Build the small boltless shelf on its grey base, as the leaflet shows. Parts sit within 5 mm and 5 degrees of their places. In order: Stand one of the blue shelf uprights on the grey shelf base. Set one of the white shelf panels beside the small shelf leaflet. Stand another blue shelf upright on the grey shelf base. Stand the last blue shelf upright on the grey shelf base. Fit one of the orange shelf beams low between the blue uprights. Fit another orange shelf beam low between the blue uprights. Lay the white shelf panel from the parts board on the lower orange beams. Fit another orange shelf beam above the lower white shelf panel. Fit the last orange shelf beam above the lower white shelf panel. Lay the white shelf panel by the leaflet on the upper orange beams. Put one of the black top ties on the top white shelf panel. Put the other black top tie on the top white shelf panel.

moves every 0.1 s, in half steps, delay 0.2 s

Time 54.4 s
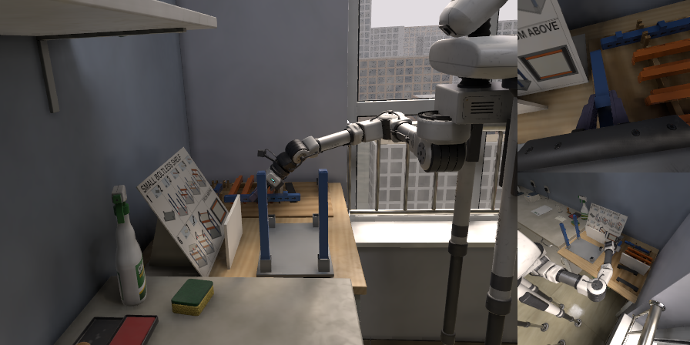C517 R488633603431572506507499600022e616576624

R500452498502500500500
R500448500512496498500
R502454502524492499500e495448495
R506460501532488495500
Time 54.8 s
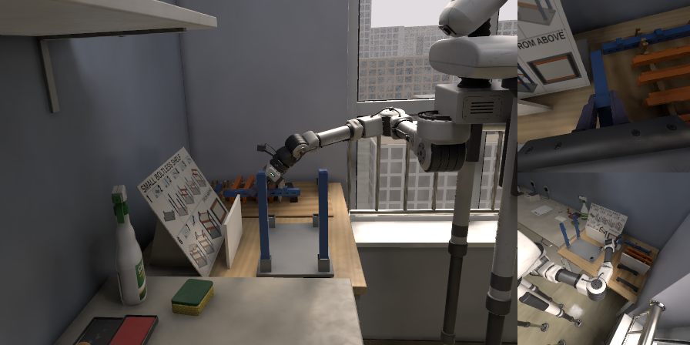C517 R488625603431572508506495600022e616571623

R512464498535486491500
R520466495535486487500
R523466493532486483500
R527470490530486482500e496446484
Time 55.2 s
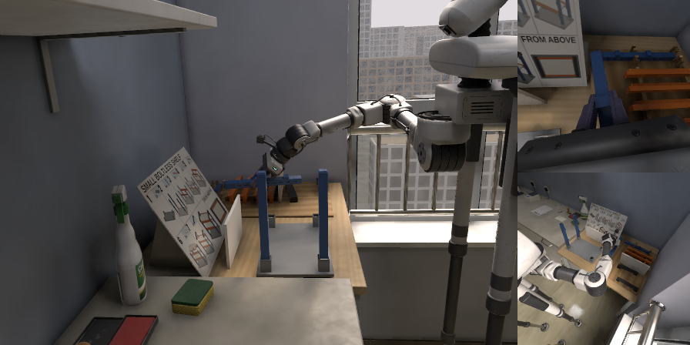C517 R491616603435573520494468594022e614558621

R529472488529486480500e497470490
R530474484527484480500e495482493
R530476482527484478500e493492497
R532478481527484476500e488504500
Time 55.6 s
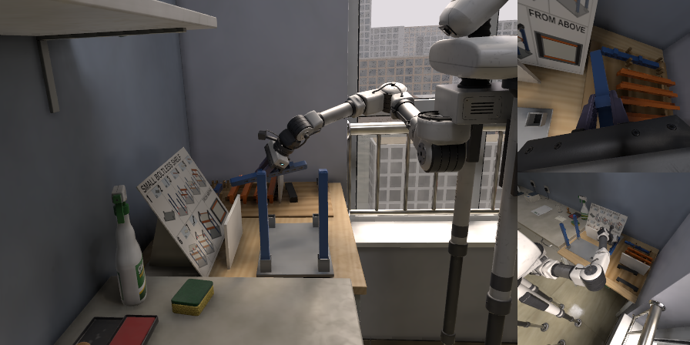C517 R497611600442576528479452586022e613550619

R531480479525484474500e486498498
R531482477525484474500e484498498
R533482475525484474500e481494495
R535486475523484475500e479498495
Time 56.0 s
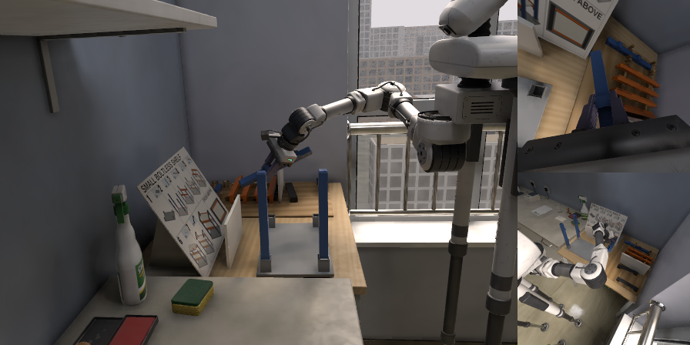C517 R503606596452580537460443571022e611550618

R535486475523484475500e477494493
R535488475522484473500e473502496
R534488471520484471500e469498492
R536490471520486471500e472478486
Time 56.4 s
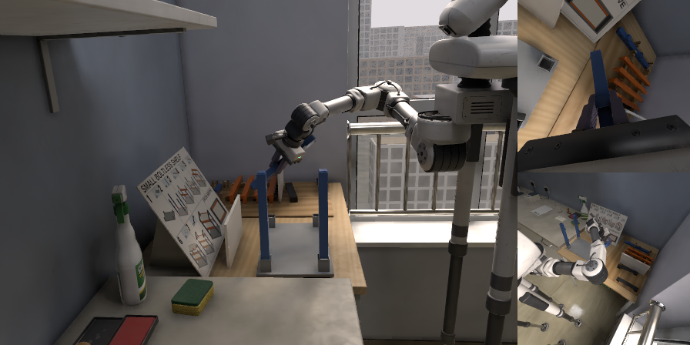C517 R512602590465581547438442553022e606549618

R538492470520484471500
R538492470518484471500
R538494470518484469500
R540496470518486469500
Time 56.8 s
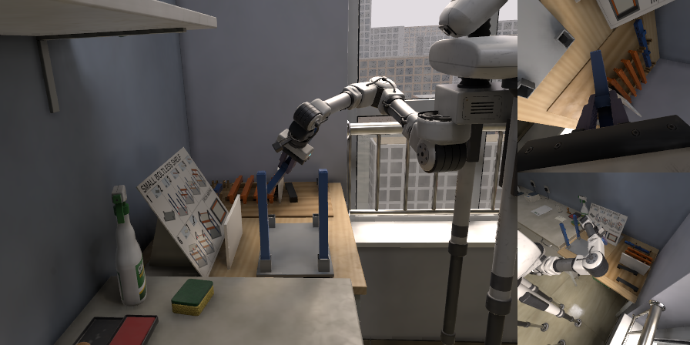C517 R520600583476580555420452536022e601543614

R540496470516486467500
R540496470516486467500
R542498470516486467500
R544500467514486468500
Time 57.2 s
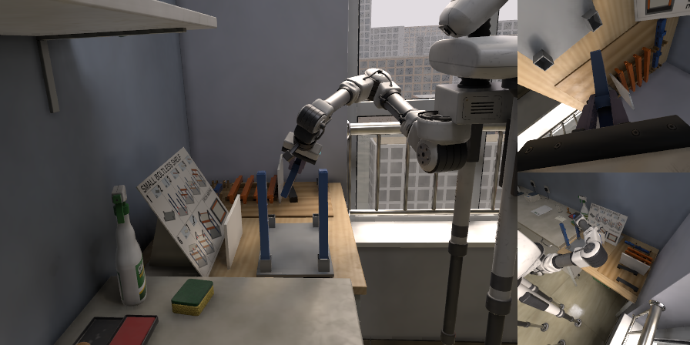C517 R529600577489577563407469522022e594537609

R544500467513486466500
R544504469513488466500
R540508472512490468500
R527518480507492477500
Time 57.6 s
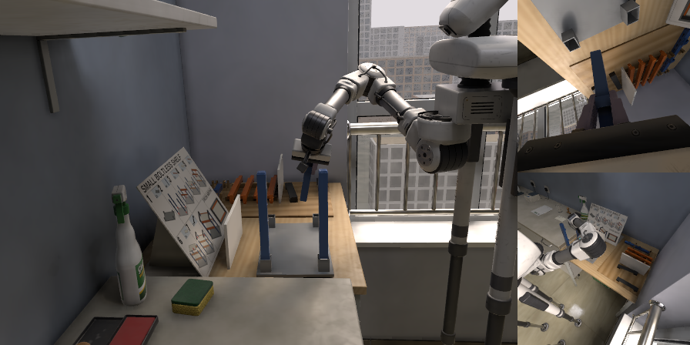C517 R538600571500572569401489511022e587533603

R514526488504496487500
R505534495
R502534498
R500522500
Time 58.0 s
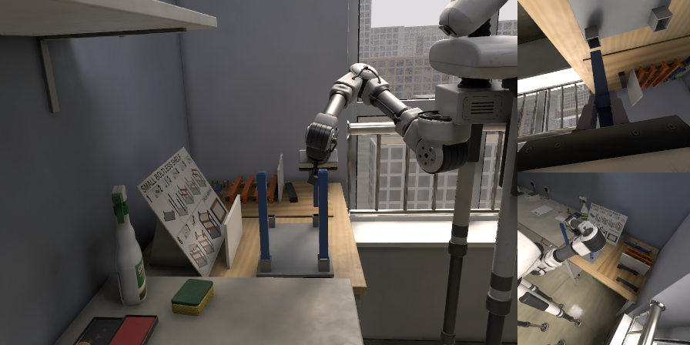C517 R542605568505569572400500507022e581534600

hold
hold
hold
R500504500500498498500
R498508500500496498500
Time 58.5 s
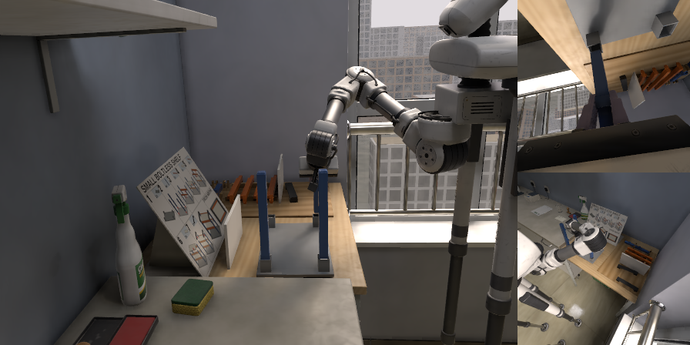C517 R542608568505569572400500507022e580535600

R498512500
R500514500
R500516500
R500518500e493516505
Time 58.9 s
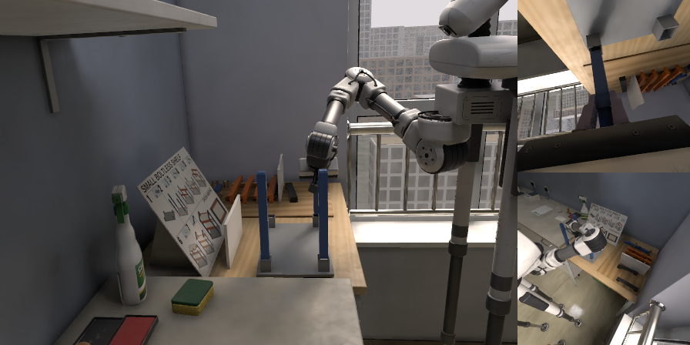C517 R541611568505569572400501506022e579537601

R500524500
R500530500
R500530500
R500526500
